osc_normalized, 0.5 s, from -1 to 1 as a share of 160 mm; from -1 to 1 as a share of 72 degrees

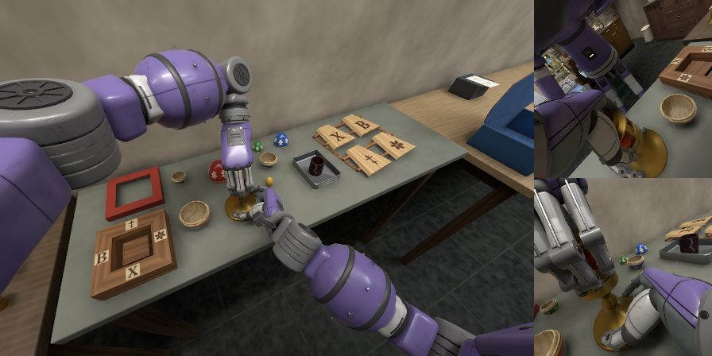R 486 -8 833, 43 68 -59, 85 -53 1, 49, tips 24 4 124, 18 90 125, 7 45 63, -10 43 56. L 490 6 928, -1 -1 -100, 100 -3 -1, 50, tips 16 -15 124, 21 -80 125, 4 -81 126, -13 -74 121. Base. Head -10 49. Camera 167 -13 1295, 65 -11 -75, -17 -99 0

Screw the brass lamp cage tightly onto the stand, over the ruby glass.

[0.000, 0.000, 0.000, 0.000, 0.000, 0.000, 0.28, 0.000, 0.000, 0.000, 0.000, 0.000, 0.000, 0.000, 0.000, 0.000, 0.000, 0.000, 0.000, 0.001, 0.004, 0.000, 0.002, -0.002, 0.046, -0.09, 0.002, 0.228, 0.062, 0.007, -0.142, 0.026, -0.004, -0.093, 0.019, -0.002, -0.028, 0.005, 0.000, 0.000, 0.000, 0.000, 0.000]
